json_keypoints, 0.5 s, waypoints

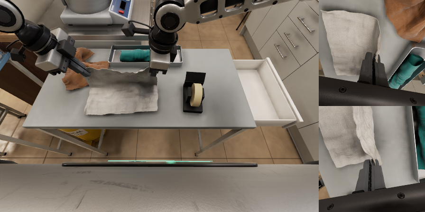R 415 21 912, 14 20 -97, 99 0 14, 2. L 411 246 914, 13 -31 -94, 99 0 13, 2. Base. Head 0 62. Camera 104 0 1252, 47 0 -88, 0 -100 0
{"right": {"points": [398.9, -3.4, 1028.0, 404.3, 20.8, 910.1, 426.2, 20.7, 913.2]}, "left": {"points": [395.9, 283.1, 1027.2, 422.2, 246.2, 915.5, 400.5, 246.2, 912.6]}, "base": [0.0, 0.0, 0.000], "head": [0.002, 1.083]}

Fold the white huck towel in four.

{"right": {"points": [351.1, -3.1, 1008.6, 366.7, 19.8, 891.1, 390.6, 19.8, 896.9]}, "left": {"points": [346.4, 289.3, 1006.1, 383.1, 250.4, 898.1, 363.6, 250.2, 893.4]}, "base": [-0.4, 0.0, 0.000], "head": [0.005, 1.081]}
